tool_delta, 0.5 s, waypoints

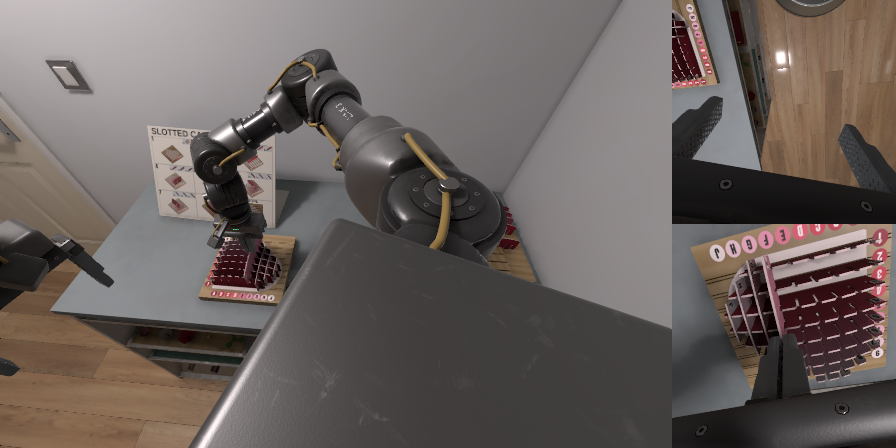R -230 608 444, 1 100 1, -100 1 9, 1. L -344 337 140, 0 100 0, -41 0 -91, 110. Base. Head -66 49. Camera 730, 0 75 66, 100 0 0

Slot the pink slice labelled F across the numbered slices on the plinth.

R500500514499500500499 L500500500 B500500500
